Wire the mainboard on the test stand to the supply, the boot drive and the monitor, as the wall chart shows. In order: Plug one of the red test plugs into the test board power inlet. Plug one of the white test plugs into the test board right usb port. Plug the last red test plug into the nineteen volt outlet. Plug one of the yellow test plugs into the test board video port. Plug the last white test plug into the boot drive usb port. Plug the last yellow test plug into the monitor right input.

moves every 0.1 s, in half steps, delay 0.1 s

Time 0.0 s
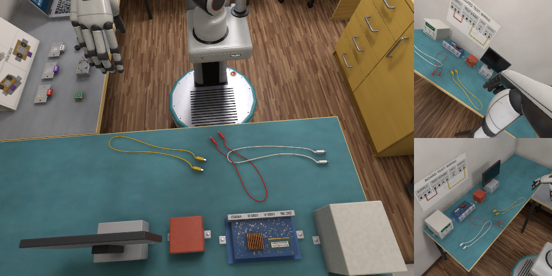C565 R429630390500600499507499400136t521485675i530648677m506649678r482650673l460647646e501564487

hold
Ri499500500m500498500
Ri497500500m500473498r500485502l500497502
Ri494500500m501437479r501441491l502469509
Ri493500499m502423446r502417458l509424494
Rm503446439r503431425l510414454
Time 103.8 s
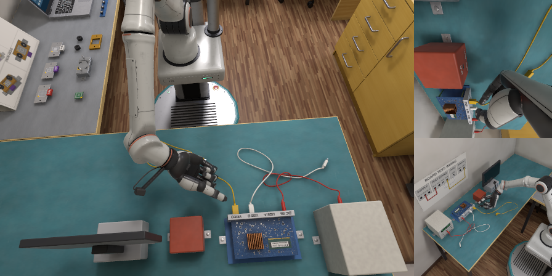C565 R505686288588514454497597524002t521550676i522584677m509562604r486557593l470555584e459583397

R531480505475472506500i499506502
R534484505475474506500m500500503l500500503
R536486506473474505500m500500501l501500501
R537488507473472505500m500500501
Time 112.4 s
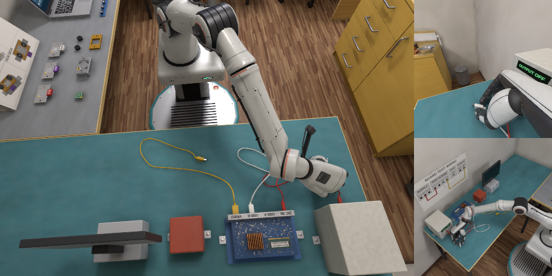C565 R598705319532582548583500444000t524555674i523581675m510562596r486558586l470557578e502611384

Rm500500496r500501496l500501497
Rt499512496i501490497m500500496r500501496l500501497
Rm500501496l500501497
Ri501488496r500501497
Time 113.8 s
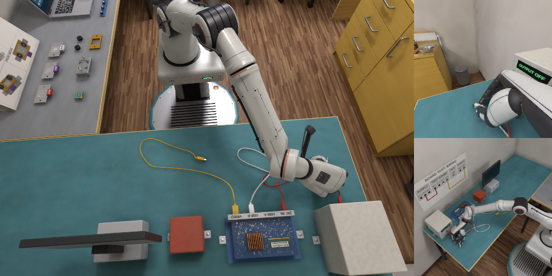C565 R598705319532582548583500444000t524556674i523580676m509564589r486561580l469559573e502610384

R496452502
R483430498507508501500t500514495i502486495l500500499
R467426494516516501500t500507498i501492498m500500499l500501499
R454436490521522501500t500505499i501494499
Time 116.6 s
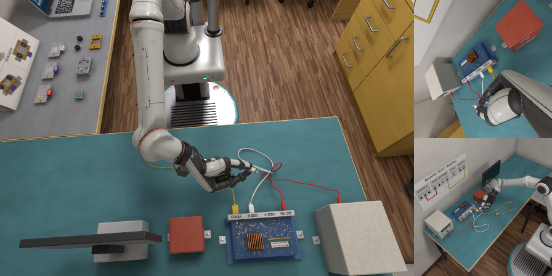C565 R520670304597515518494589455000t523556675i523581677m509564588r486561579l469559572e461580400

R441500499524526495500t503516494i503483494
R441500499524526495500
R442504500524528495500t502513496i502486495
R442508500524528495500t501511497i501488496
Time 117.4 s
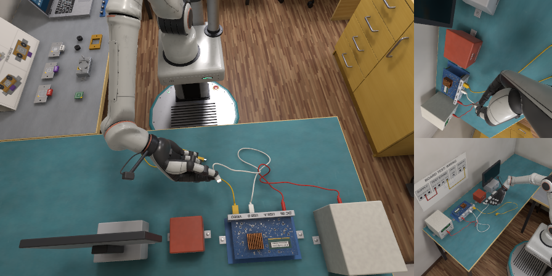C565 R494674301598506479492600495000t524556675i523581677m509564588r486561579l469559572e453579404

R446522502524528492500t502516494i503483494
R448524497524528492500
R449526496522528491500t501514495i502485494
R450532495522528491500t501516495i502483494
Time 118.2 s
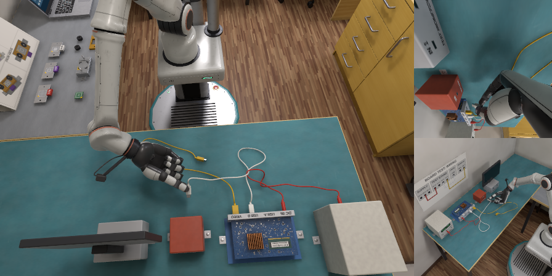C565 R474690292584507446509596527000t523556676i523581677m509564588r486561579l469559572e445586397

R499528458
R503512473
R502502486
hold
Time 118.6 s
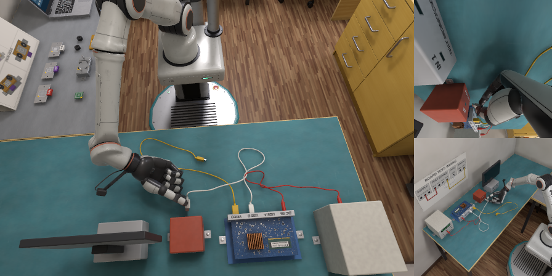C565 R474694285584507446510596527000t524556675i523581677m509564588r486561579l469559572e444591391

Rt501510497i502488496
Rt501504499i501494498r499501499
hold
hold
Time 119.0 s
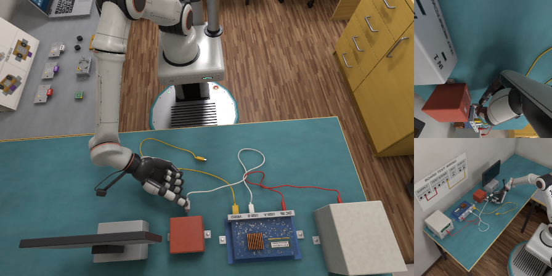C565 R474694285583507445509596527000t524555676i523581677m509564588r485562579l469559572e444591391

Rt501507498i501493498
hold
R501498501
hold
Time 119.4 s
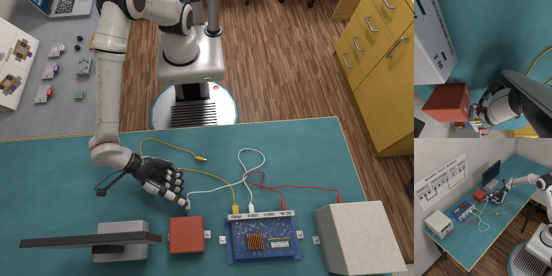C565 R474694285583507445509596527000t524555676i523581677m509564588r485562579l469559572e444591391

hold
hold
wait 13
R500500497497500500500
R498502490494500500500
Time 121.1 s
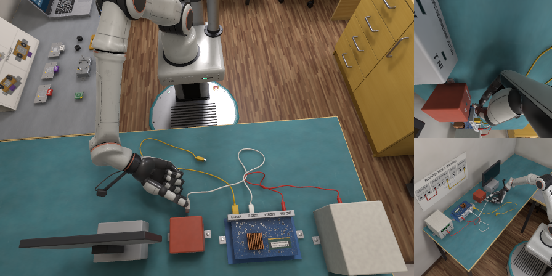C565 R474694285583507445509596526000t524555676i523581677m509564588r485562579l469559572e444591391

R498502487492498500500
R498502487492498500500
R498500490
R498498493
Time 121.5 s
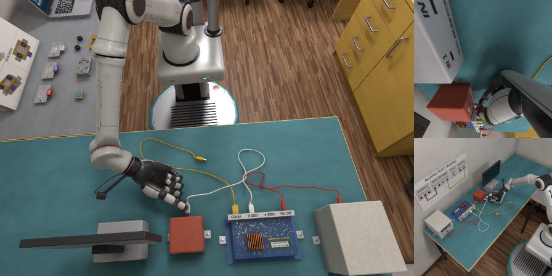C565 R474695282584504446509597522000t524555676i523581677m509564588r485562579l469559572e444593389

R500498494
R500498494
R500498494
R501498496500502500500
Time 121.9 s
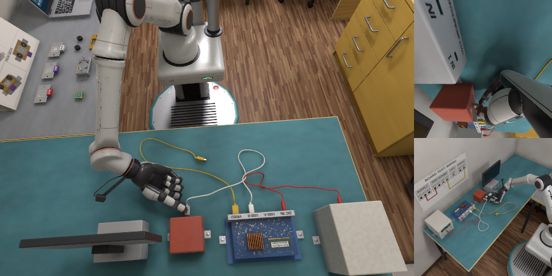C565 R474695280584504446509597522000t523556676i523581677m509564588r485562579l469559572e443594388

Rt501508498i502489497m500500501
R503498497t501510497i502487496
Rt501512496i502485495
Rt502515495i502484494
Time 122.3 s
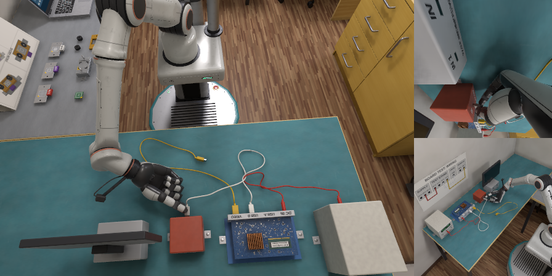C565 R474695280584504445509597522000t523556676i523581677m509564589r485562579l469559572e444594388

Rt503517494i503482493
Rt503517494i503481493
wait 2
R501500496t504524491i505476490
R503502491t504525490i505474489
R502502489t504526489i504473488
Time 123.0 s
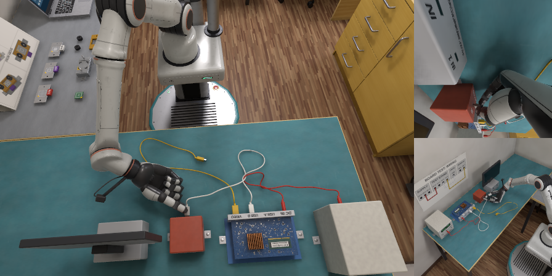C565 R474695280584505445509597522000t523557676i525581677m509564589r485562579l469559572e444594388

R504498487t504525490
R504498487
R505498486
R507496484t508525490
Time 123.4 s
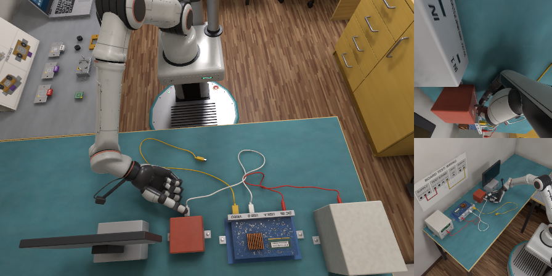C565 R473696279584505446509597522000t520557675i523581677m509564589r485562579l469559572e443595387

R506496481
R506496481t504526489i505474489
R505496483
R508496483
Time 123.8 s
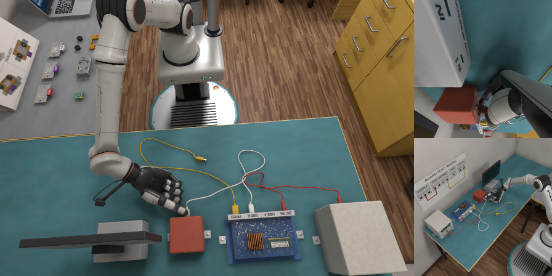C565 R473696277584505446509597522000t518559674i524581678m509564589r485562579l469559572e443596386

R507496484
hold
hold
hold
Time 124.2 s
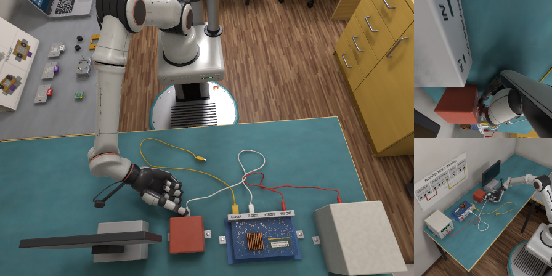C565 R473696277584505446509597522000t516560674i525582678m509564589r485562579l469559572e443597386

hold
hold
R505496494
R503496500
R502496504
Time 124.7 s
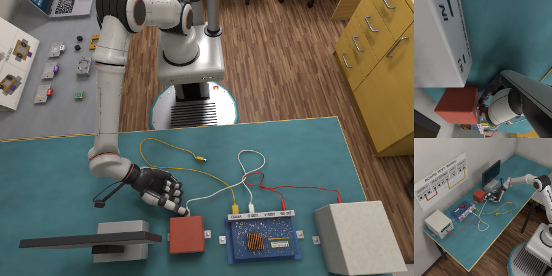C565 R473696277584505445509597522000t517560674i525582678m509564589r485562579l469559572e443596386

R500496506
R500498506
hold
Rt506521492i502475490
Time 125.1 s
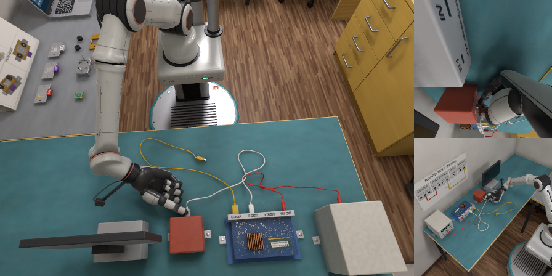C565 R473696277584504445509597522000t518559674i526582678m509564589r485562579l469559572e443596387

Rt506523491i502473489
hold
hold
Rt503513496i501486495
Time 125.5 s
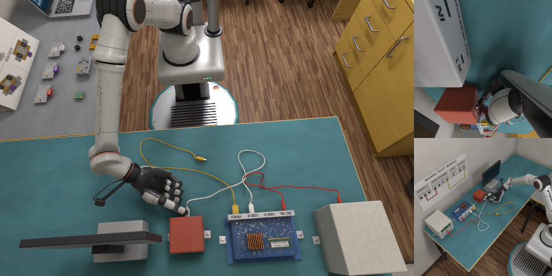C565 R473696277583504445509597522000t517559674i524581678m509564589r485562579l469559572e443596387

R500498503t501500500i501500500l500500501
R500498500t501500500i501501500l500500501
Rt501499500i501502500l501500500
Rt501498500i500502500l501500500
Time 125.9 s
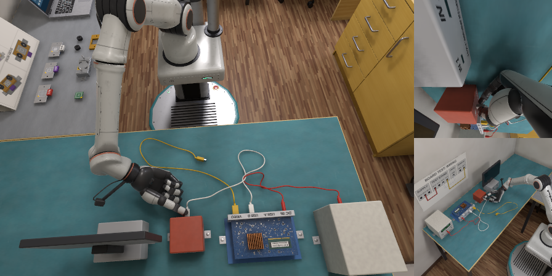C565 R473696277584504445509597522000t517557675i525584678m509564589r485562579l468559572e443596387

R499498501t501498500i500502500
R493496507499500507500t501497500i500502500
R485494513499500516500t500498500i500500499
R472488521499500516500t500497500i499499500m500499502r500499502l500499502
R463484525500500514500t502495501i498500500m500499508l500500504
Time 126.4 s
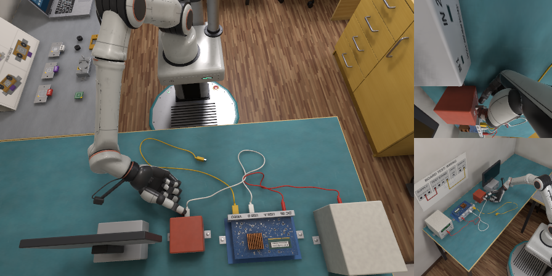C565 R471695279583510445502598521000t518554675i525585678m509564589r485562579l468559572e444592390

R461478527t503495501i498501500m500497511r500497508l501499505
R467476524t503496501m500499510r500498505l502497508
R478484515t502497501i499500500m500500507r500498509
R490488507i499500500m500500503r500499507l501499503
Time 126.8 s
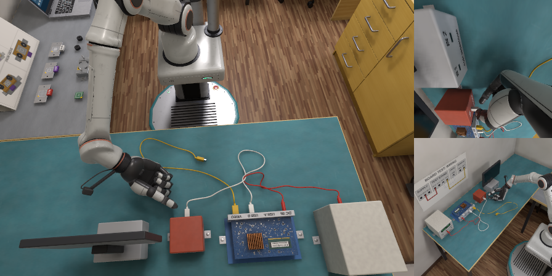C565 R463692284582514445498598521004t521548676i523586678m509561601r486559586l469556580e442588394

R497494503499498501500m500500503r500499506l501500503
hold
hold
R502496504494496503500t500498500i499502500l500500501
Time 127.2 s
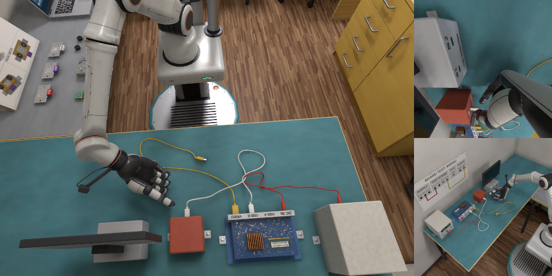C565 R462691284583514446497598521005t521547677i522586678m509561605r486557593l470556584e442588395

R503492511489490506500
R503488517483484512500m500500501
R505486521479480516500
R506484522476478516500
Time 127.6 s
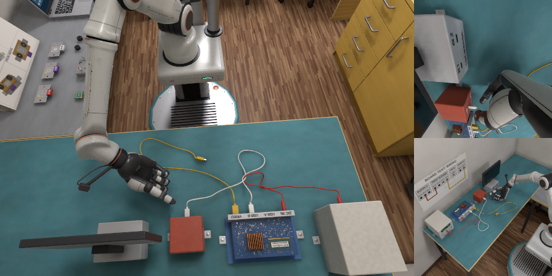C565 R463689287586515452489599511008t521545677i522588678m509562605r486557594l469556584e443586397

R506486522476476516500
R506484522479478516500
R508484524479478516500
R508484524476478516500
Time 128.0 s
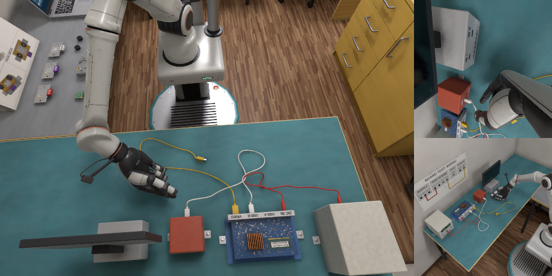C565 R465687292592519464477597491008t521545677i522588678m509562606r486557594l469556584e445582401

R506486522476478516500
R506486522478478515500
R506488525479476516500
R506488525476476516500
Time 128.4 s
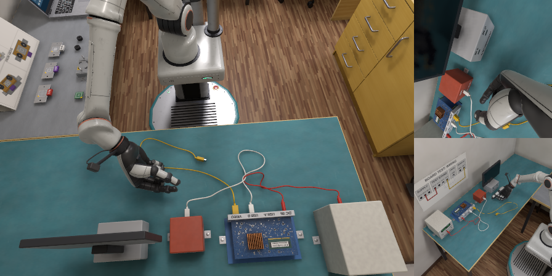C565 R466685298594525476469590470008t521545677i522588678m509562606r486557594l469556584e446579406

R508488524476478516500
R508490524478478515500
R509492525478476515500
R508492524476478516500
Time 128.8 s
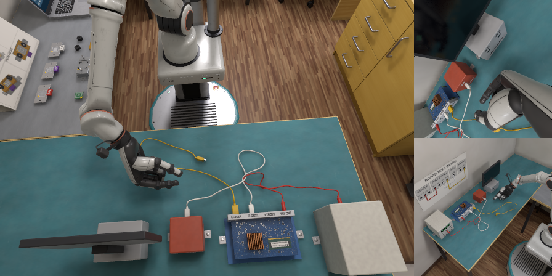C565 R468683304594533488465578449008t521545677i522588678m509562606r486557594l469556584e448576410

R508492524478478518500
R509492525479478516500
R508492524478478515500
R509494525478476515500
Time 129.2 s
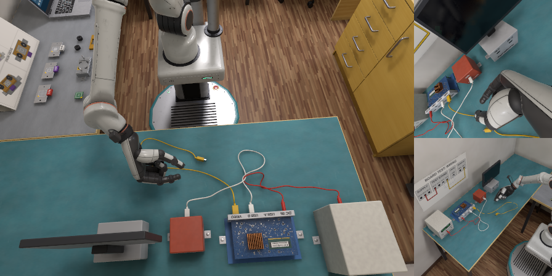C565 R470682309590544497466564430008t521545677i522588678m509562606r486557594l469556584e450573415

R509494525478476515500
R509494525478478515500
R508494524478478515500
R509496525479478516500
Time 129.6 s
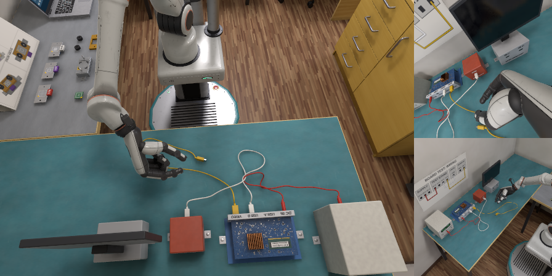C565 R471682314584555504473546415008t521545677i522588678m509562606r486557594l469556584e451571419

R509496525479478516500
R509496525476476516500
R511498527478476515500
R512500525478478515500
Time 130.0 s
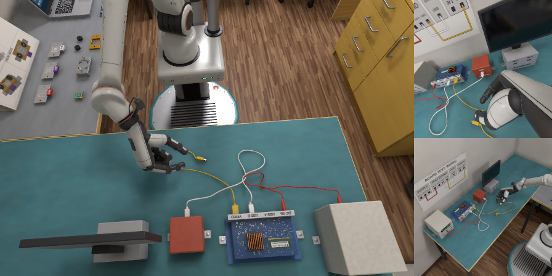C565 R473682320575566507484528405008t521545677i522588678m509562606r486557594l469556584e453569424

R512502525479478516500
R512504525479478516500
R512510525479478516500
R514524524481478515500
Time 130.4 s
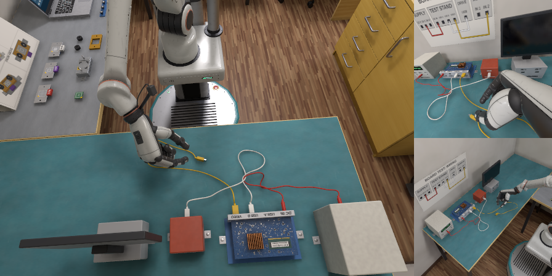C565 R475684325564576507498510401008t521545677i522588678m509562606r486557594l469556584e455568428

R513536521482480513500
R510546512488488507500
R507546507496496502500
R503532503
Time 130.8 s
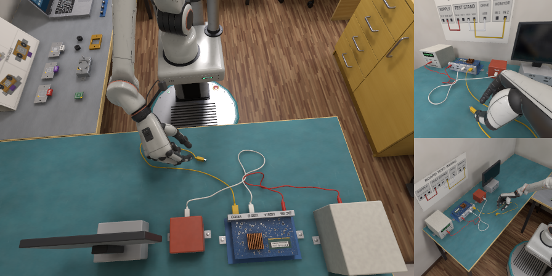C565 R477692328557582505510499400008t521545677i522588678m509562606r486557594l469556584e454569424

R501514501
hold
hold
hold
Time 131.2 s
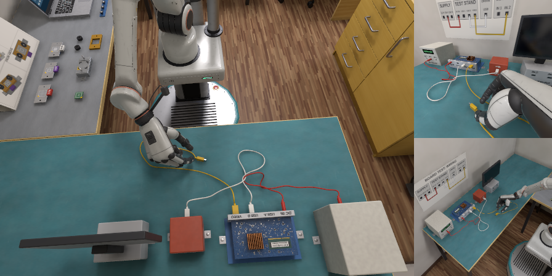C565 R477696328557582505510500400008t521545677i522588678m509562606r486557594l469556584e454570422

R524506498500502500500
R545518496501504499500
R537530499
R516534501
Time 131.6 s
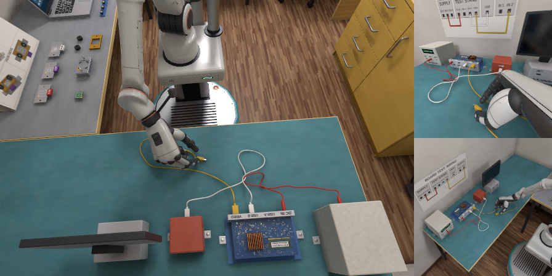C565 R484699327558582505508501400008t521545677i522588678m509562606r486557594l469556584e455570420

R501528501
R499518501
R499512501
R500508503
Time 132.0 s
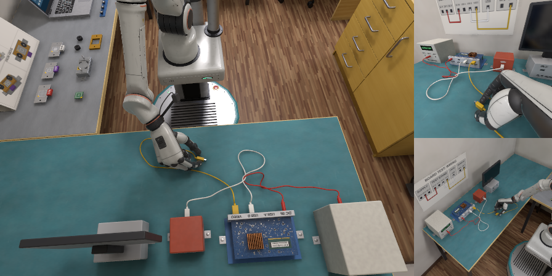C565 R484704327558581505508500400008t521545677i522588678m509562606r486557594l469556584e454572416

R500506503
R501504501
Rt499500500
hold
Rt499503500i500498500
R501500501t499505500i500496500
R501498501
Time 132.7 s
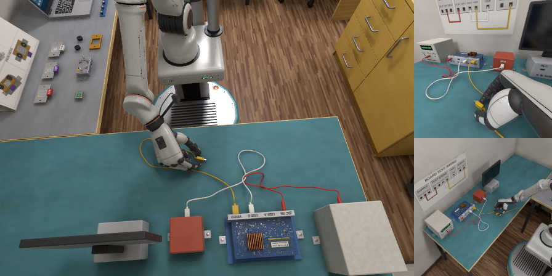C565 R484704327558582505508500400008t522545677i522587678m509562606r486557594l469556584e454572416

R501498501t499506499i500496500
Rt499506499i500496500
Rt500505500i501496500
Rt500499500i500499500
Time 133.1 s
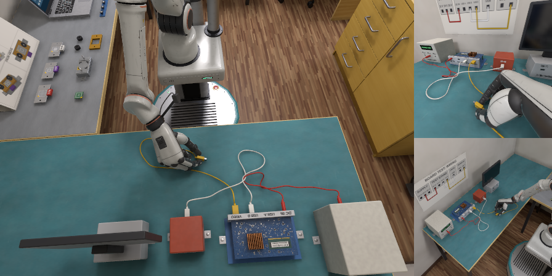C565 R484704327558582505508500400000t521551676i522583678m509562606r486557594l469556584e454572416

Rt501506498i502492497m500500498r500500498l501500499
Rt501514495i502484494m500499495r500500496l501501496
Rt502517494i503484494r500500496
Rt501510497i501491497m500500495r500500496l501501496
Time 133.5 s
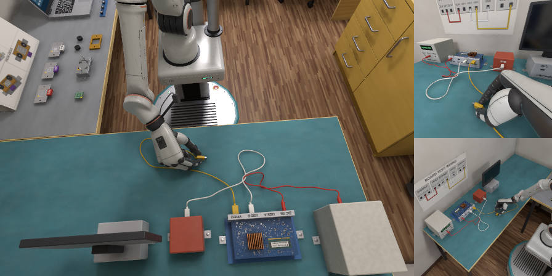C565 R484704327558582505508500400000t521552676i523580677m509561602r486557591l470556582e454572416

Rt502506498i501494498m500500495r500500496l501501497
Rr500501496l501501497
R500494500i501493498m500500496r500501496l500501497
R500474500499500501500t502507498m500500496r500501496l500501497
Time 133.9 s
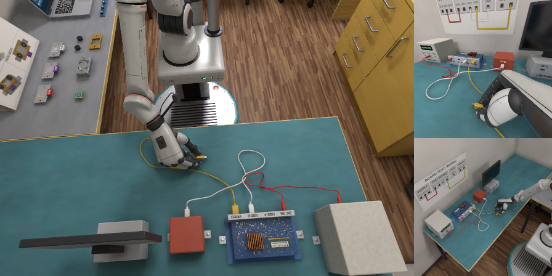C565 R484704327558582505508500400000t521552676i523580678m509561597r486558586l470558577e454572416

R497452500500500500500
R486434498507506496500t502509498i501492497m500500496r500501496l500501497
R473430491515514490500t502511497i501490496m500501496l500501497
R463440484521518484500t503513496i502488496r500502498
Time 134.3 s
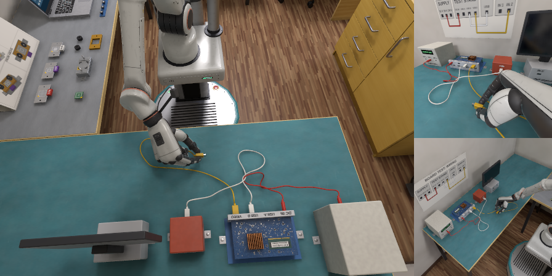C565 R482693327560580505504503400000t521552676i523580678m510562592r486559581l469559574e456568425

R454452482523520481500t503515495i503485495m500502498r499502499
R451464482523522481500t503517494i503483494r499502499
R453470483525522482500t503518494i503481493
R456474483525522482500
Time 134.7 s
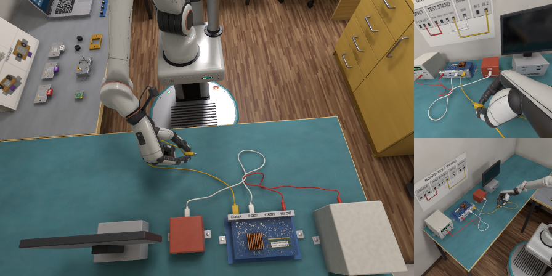C565 R473683323571570507490521403000t521554675i523580678m510564590r486561580l469560572e453569425

R456476483525524482500
R457480484524522484500t504518494
R454482485524522484500
R456484486524522484500
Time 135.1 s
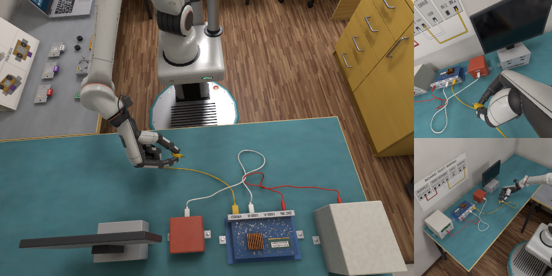C565 R465678320580560507479538410000t521553676i523580678m510564590r486561580l469560572e451570423

R457488487524522484500
R459492486525522482500
R459494486525522482500
R459496486524522484500
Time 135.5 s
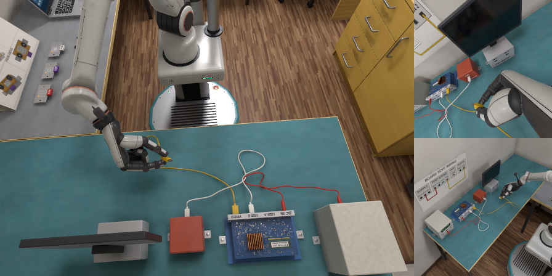C565 R455675315589546502470560426000t521553676i523580678m510564590r486561580l469560572e445573418

R457498487525522485500
R460498487525522485500
R460500487524524484500
R461502489524524484500
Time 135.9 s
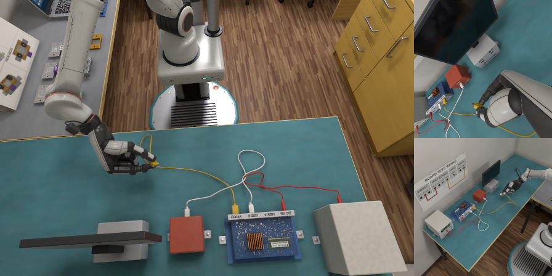C565 R446674312594535493467577445000t521553676i523580678m510564590r486561580l469560572e440576414

R461502489524522484500
R463502487525522482500
R463506487525522482500
R463508487524522484500
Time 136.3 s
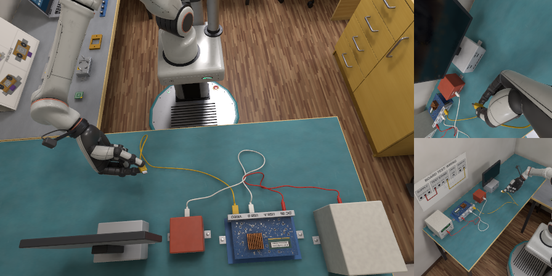C565 R438674308595524482471589466000t521553676i523580678m510564590r486561580l469560572e435580409

R463510487524522484500
R464512488524522484500
R466514487524522484500
R466516487525522482500
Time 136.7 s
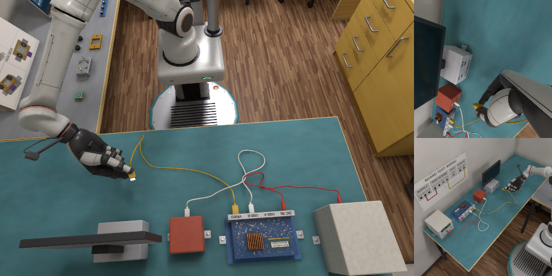C565 R429677304594517469479597488000t521553676i523580678m510564590r486561580l469560572e429585405

R466518484523522481500
R466520484523522481500
R467522483525522482500
R470524477524522484500
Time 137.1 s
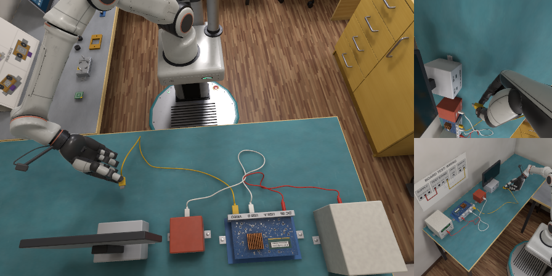C565 R421681299589511457492599510000t521553676i523580678m510564590r486561580l469560572e423593400

R471530470521522484500t505518494i503482493
R477540457518518487500
R486548448512512490500
R497542448505506494500
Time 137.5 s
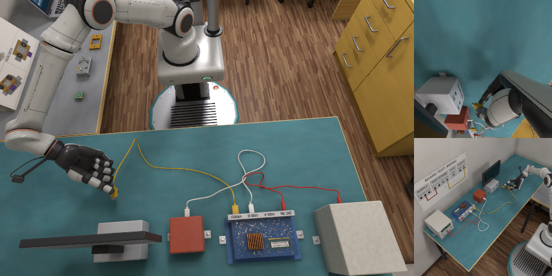C565 R415688290584510446505596526000t522554676i524580678m510564590r486561580l469560572e418605392

R503530456
R505510472
R502502489
R503496497
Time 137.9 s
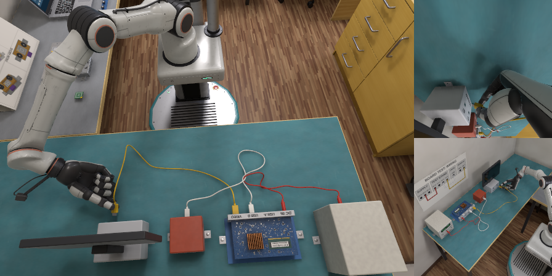C565 R415694282583509446508596527000t522554676i524580678m510564590r486561580l469560572e417613388

Rt504512497i501488496m500500499r500501499
R501496501t504506499i500493498
Rt504506498
hold
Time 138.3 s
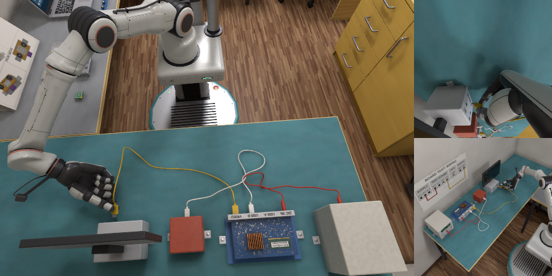C565 R415694282583509445508596527000t523553676i523580678m510564589r486561579l469560572e417612388

hold
hold
Rt501508498
hold
